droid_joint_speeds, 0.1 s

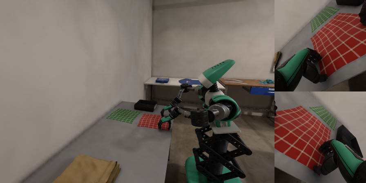R joints 97 53 -96 132 42 -80 88, 467 -110 15, 1 1 -100, 100 -5 1, 58, tips 15 11 124, 21 83 125, 4 83 125, -12 84 122, -28 86 110. L joints 115 53 -115 132 45 -68 87, 472 118 15, 2 1 -100, -100 6 -2, 58, tips 15 -10 124, 21 -83 126, 4 -83 125, -12 -84 122, -27 -86 109. Torso joints 165. Base. Camera 447 1224 681, 23 -93 -29, -97 -24 -1

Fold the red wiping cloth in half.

[-0.03, -0.01, -0.01, -0.03, -0.03, 0.02, 0.00, 0.40, -0.002, -0.011, 0.000, 0.000, 0.000, 0.000, 0.000, 0.000, 0.000, 0.000, 0.000, 0.000, 0.000, 0.000, 0.000, -0.03, -0.03, -0.01, 0.00, -0.03, -0.01, 0.04, 0.40, 0.000, 0.000, 0.000, 0.000, 0.000, 0.000, 0.011, -0.003, 0.001, 0.000, 0.000, 0.000, 0.000, 0.000, 0.000, 0.000, 0.000, 0.000, 0.00]
